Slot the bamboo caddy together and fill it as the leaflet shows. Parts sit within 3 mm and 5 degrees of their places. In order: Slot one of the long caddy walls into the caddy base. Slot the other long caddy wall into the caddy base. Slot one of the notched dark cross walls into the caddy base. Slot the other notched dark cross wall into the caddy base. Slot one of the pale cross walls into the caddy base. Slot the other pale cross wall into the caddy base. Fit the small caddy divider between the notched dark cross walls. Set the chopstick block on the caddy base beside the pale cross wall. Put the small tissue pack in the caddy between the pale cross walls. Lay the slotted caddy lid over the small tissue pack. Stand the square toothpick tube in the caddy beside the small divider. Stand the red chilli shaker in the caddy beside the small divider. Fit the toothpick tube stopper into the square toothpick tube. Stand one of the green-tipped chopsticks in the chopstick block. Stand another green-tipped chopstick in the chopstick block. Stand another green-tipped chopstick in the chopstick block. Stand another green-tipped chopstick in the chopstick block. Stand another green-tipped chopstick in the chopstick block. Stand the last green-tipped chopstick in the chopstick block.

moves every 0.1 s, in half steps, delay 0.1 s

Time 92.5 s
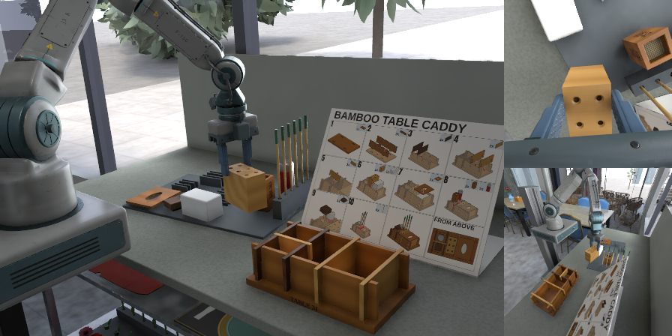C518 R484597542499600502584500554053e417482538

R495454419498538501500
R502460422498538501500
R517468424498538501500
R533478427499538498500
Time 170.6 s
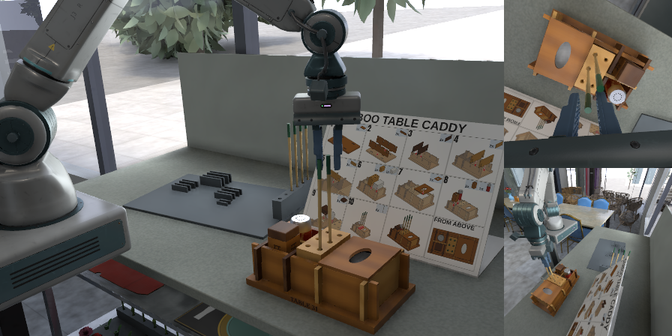C518 R529574468500600501402500518019e453474483

hold
hold
hold
R500480500
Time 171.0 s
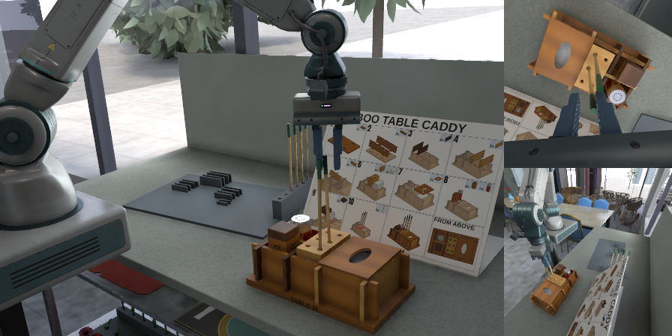C518 R529574468500600501402500518019e453474483

R500456500
R499438505
R496436516
R493458551500498500500
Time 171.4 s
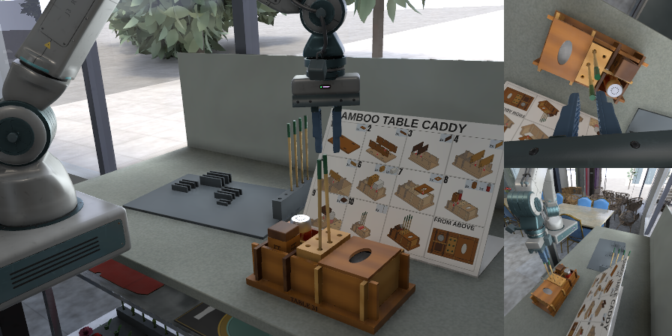C518 R529564469500600501402500518019e450471483

R490486588501496502500
R487504610499496503500
R487508613498496501500
R487510613500496500500
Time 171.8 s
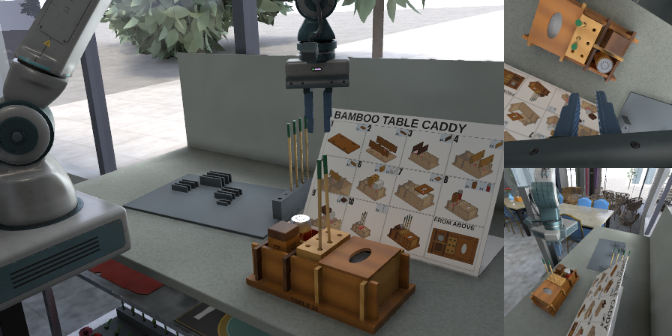C518 R527561487499600501401499516019e446469488

R487510613502496499503
R487510613500496500500
R487508613500494500500e495512550
R485508614
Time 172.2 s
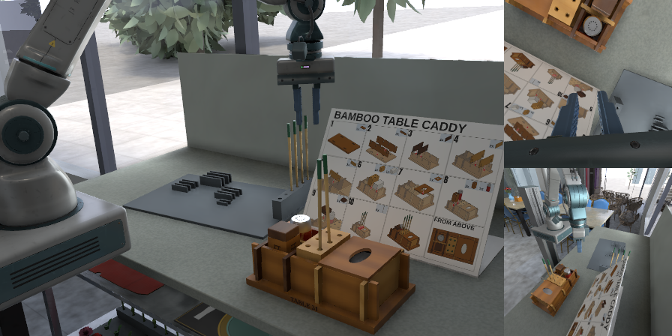C518 R524563511499600500401499513022e444470497

R485508614501496502500
R487510613501496502500
R488510612500496500500
R487510613500496500500
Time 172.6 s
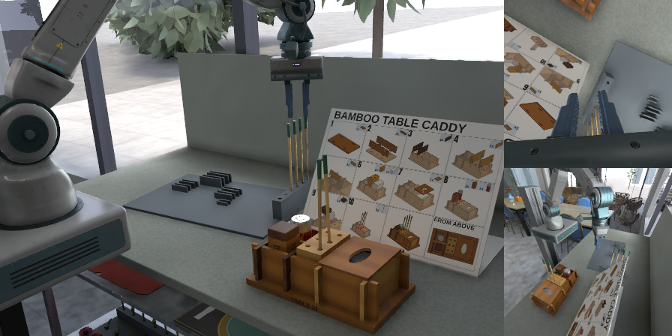C518 R521565536498600501400498510022e444474507

R486510612500496500500
R488510603500496500500
R489514591500496500500
R493522558
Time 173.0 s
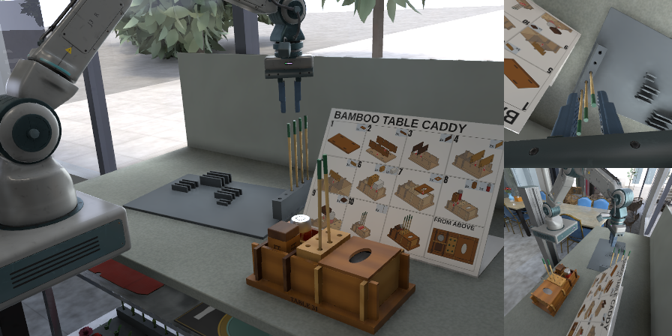C518 R518567559498600500400498507022e445481518

R497530525
R500520507
R500508500
R500500500
